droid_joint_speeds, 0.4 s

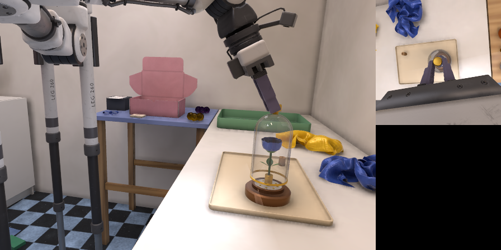R joints 50 100 -85 109 -94 68 33, 797 98 197, 41 23 -88, 50 -87 0, 20. Torso joints 635. Camera 954 -413 263, -56 80 -21, 82 58 3

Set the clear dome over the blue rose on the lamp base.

[0.00, -0.01, -0.02, 0.01, -0.03, -0.02, 0.01, 1.00, 0.000]
